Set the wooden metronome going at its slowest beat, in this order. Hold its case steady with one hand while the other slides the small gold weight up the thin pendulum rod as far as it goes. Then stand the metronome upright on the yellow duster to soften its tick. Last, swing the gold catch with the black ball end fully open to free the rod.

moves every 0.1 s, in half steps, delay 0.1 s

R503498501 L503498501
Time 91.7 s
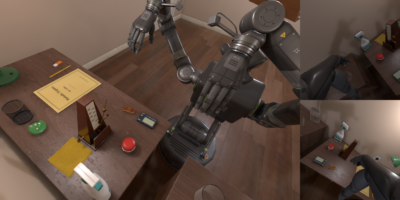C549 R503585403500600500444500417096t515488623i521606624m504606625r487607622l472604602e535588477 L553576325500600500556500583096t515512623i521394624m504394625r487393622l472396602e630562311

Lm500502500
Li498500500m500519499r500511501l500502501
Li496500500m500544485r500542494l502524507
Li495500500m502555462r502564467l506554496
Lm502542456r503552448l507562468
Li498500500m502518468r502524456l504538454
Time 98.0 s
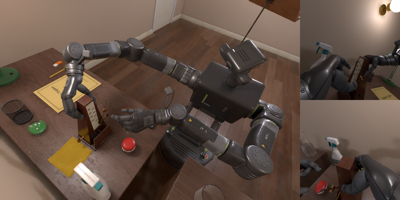C549 R453619332555577466454493411058t515509624i521581626m504582625r488580622l473582611e490604424 L484618330413535536548541577030t515484624i515423625m506456575r490460566l478461560e605619291

Rt501522498i500490499m500494499r500497500l499507498
Rt502535493i500482497m500490498r500495499l500504499
Rt503539490i500479495m500489497r500494499
Rt503539489i499477495m500487497l500498500
Ri499477495l500499500
R500496500t502539489
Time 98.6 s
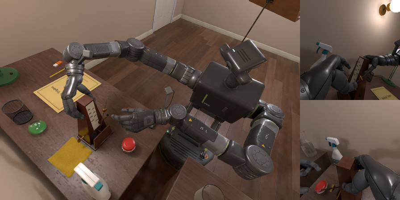C549 R453619332555576466454493411052t516513624i521580625m504580625r487580622l473588609e490604424 L484617330413535536548541577030t515484624i515423625m506456575r490460566l478461560e605619291

Rl500499500
R500496500
hold
hold
L491502505t500495500i500504500
Rr501494499l500499500 L479510512
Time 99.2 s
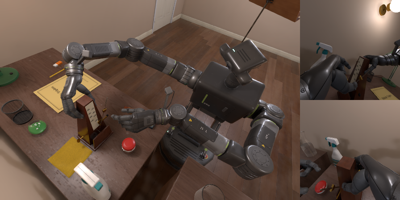C549 R453618332555577466454493411052t516513624i521580625m504580625r487579622l473586609e490604423 L484617330413535535548541577030t515484624i515423625m506456575r490460566l478461560e605619291

L462518518t500495500i500504500
L455520521499500498500t500496500i500504500e462510542
L451520523t500496500i500504500e460508547
L455518523t500496500i500504500e462508546
L464516518t500496500i500504500e468514540
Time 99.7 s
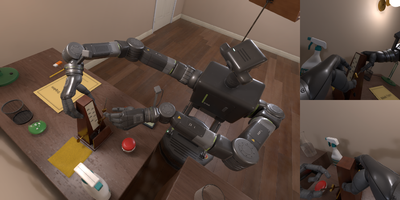C549 R453619332555576466454493411052t516513624i520580625m504580625r488579621l473585609e490603424 L474622334414536536549541577020t515477624i515429625m506456574r490460566l478461560e597621298

L474510512t500496500i500504500e476512532
Rt500539489l500499500 L488502507t500496500i500504500e486506520
Lt500496500i500504500
L503498501t500495500i500504500
Lt500496500i500504500
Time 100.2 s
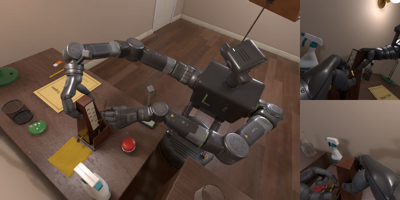C549 R453619332555576466454493412052t516513624i520580625m504580625r488579621l473584610e490603424 L469625337414536536549540577011t515472624i515434625m506456574r490460566l478461560e593623304

Lt500496500i500504500
Lt500496500i500505500
Lt499495500i500505500
Lt499497500i500503500
Lt500496499i500504499m500500499r500500499
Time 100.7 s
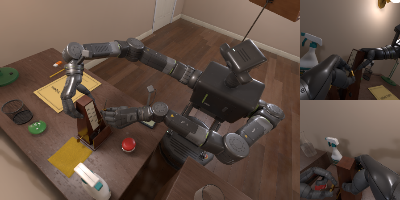C549 R453618332555576466454493412052t516513624i520580625m504580625r488579621l473584610e490603424 L469625337414536536549541577004t515467625i515439626m506456575r490460566l478461560e593623304

Lt501492497i501508497m500500497r500500497l500500497
Ll501500497
Lt502489497i502510497m500500497r500500497
Lm500500497r500500497l501499498
L505492502m500500497l501500498
L506488504i501510497m500500497r500500497l500500498
L507480506i501511497m500500497r500500497l500500498
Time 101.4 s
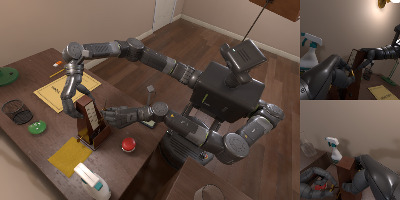C549 R453618332555576466454493412052t516513624i520580625m504580625r488579621l473584610e490603424 L469624337414536536549541577003t515465625i516440626m506456569r490460561l479460555e593623304

L507476508t501489497m500500497l500500498
L508474510m500500497r500499497l500499498
L510474511t502488496i502511496m500500497l500499498
L510474509t502487496i502512496m500500497
L509476507r500499499l500499499e500482504
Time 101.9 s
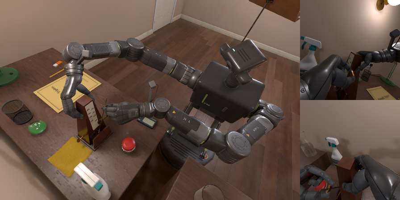C549 R453618332555576466454493411052t516513624i520580625m504580625r488579621l473584610e490603424 L470619339414536536549541577003t515466625i516440626m506456564r490459557l478459552e593620304

Rt499539489m501488498l500499500 L507478506m500499498l500499499
L507484506r500499499
L506490504
hold
Lr499499499
hold
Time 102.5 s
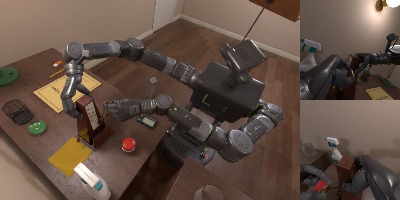C549 R453618332555576466454493412052t515513624i520580625m504580625r488579621l473583610e490603424 L471616340414536535549540577003t515466625i516440626m506455563r490458556l478458551e593618304

L504494500
Lt502490497i502509497
Lt501497499i501503499
L506494500t500501500i500499500
L508494499t500501500
L512492498t500502500i499499500
L522490492t500502500i499498500
R502496499 L539484484t501505499i500495499m500500502r500501502l500501501
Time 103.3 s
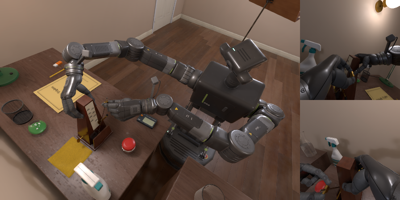C549 R453618332555576466454493412052t515513624i520580625m504580625r488579621l473583610e490603424 L473615339414536536549541577008t514469625i515437626m506455563r490457556l478458551e594617303

R500484494 L559476476t501510499i500490499l500500503e540486453
R493470488501504502500 L576470470t501508500i500492500m500501505r500502506l500501504e552478444
R484456474498510501500 L590468467t500505500i500496500m500502508r500501504l501502506e565466440
R475452460498518501500 L600470465m500502508e573466439
R463462447498528501500 L601476469m500500506r500500505l501500502e576474442
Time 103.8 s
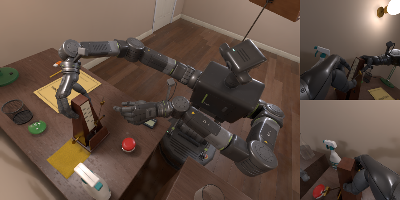C549 R450614328553577464450493413052t512513624i520579625m504580626r488580622l473583610e491601420 L488609333414536535549541577020t515478624i515429625m506457570r490460561l478460556e604613292

R454480440501536502500 L601480469m500500502l500500502e580484445
R448490436501540502500t504539489i500478496r500494499l500499500 L596482471m500499502e578488452
R450496435501540502500e503502435 L588482474m500500501e574490458
R456500439498536501500e503510435 L571486480l501501501e559494470
R461510446498530501500e504512437 L552490485e544494480
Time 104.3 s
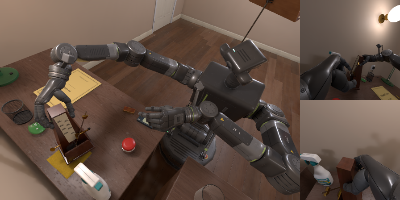C549 R438611313540577450428494431052t512513624i521579626m504580626r487581621l473582610e492597405 L510605326414536535549541577020t515478624i515429625m506456574r490460566l478460559e623608280

R471516462498520501500 L530494493
R483518478501512502500t506539489m500487497l500499500
R495510493 L505498502
R502500499
hold
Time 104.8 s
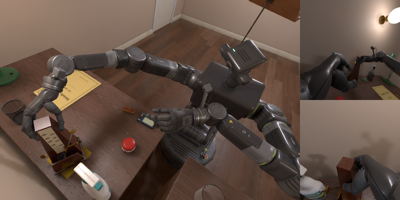C549 R431615305534577446419493441052t514513624i521579626m504580626r487580621l473581610e493600396 L515605324414536536549540577020t515478624i515429625m506457574r490460566l479461560e629607277

hold
hold
hold
hold
R506494504
R508494505
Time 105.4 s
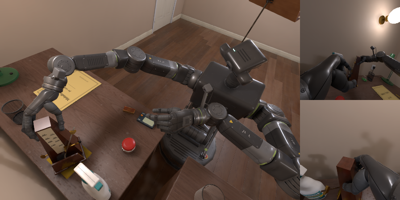C549 R432616305533577446419493441052t514513624i521579626m504580626r487580621l473581610e493600396 L515605324414536536549541577020t515478624i515429625m506457574r490460566l479461560e629607277

hold
hold
hold
hold
R504496500
R503500501499502498500
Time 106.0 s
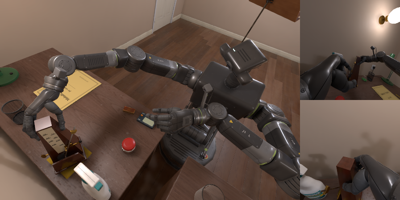C549 R432616305533577446419493441052t514513624i521579626m504580626r487580621l473581610e493599397 L515605324414536536549541577020t515478624i515429625m506457574r490460566l479461560e629607277

R503504501500504496500
R503504503t505539489r500494500l500499500
R505504502
R505502502
R507502502
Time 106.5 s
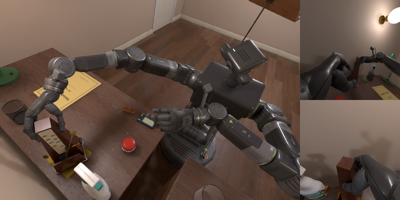C549 R432617305534576445418495443052t515513624i521579626m504580626r487580622l472580610e493600397 L515605324414536536549541577020t515478624i515429625m506457574r490460566l479461560e629607277

R505506502
R505508502
R503494501
hold
hold
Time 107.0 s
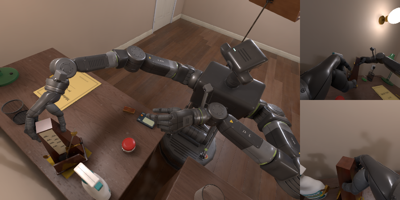C549 R432618305534576445418494442052t516513624i521579626m504580626r487580622l472580610e492600398 L515605324414536536549541577020t515478624i515429625m506457574r490460566l479461560e629607277

R507494502500500500500
R506494504
hold
R505498502t502523496i500487498m500493498r500497500
Rt500502500i500499500m500499500r500499500
